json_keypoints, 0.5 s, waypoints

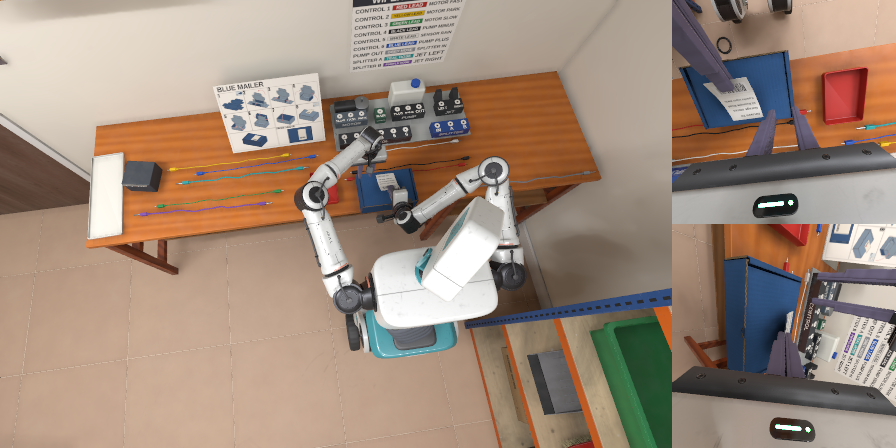R 466 2 929, 77 0 -64, 64 0 77, 0. L 536 95 947, 0 0 -100, 0 100 0, 30. Base. Camera -80 291 2217, 32 -4 -95, -14 -99 0
{"right": {"points": [373.6, 2.3, 1006.2, 459.1, 1.9, 921.3, 472.1, 2.0, 936.9]}, "left": {"points": [536.7, 95.0, 1066.5, 536.5, 120.2, 946.5, 536.5, 70.0, 946.5]}, "base": [0.0, 0.0, 0.000]}

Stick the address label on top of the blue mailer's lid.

{"right": {"points": [358.6, 1.3, 976.1, 444.0, 1.6, 891.2, 456.9, 1.7, 906.5]}, "left": {"points": [541.6, 18.2, 1038.1, 541.2, 43.5, 918.1, 541.7, -6.8, 918.1]}}
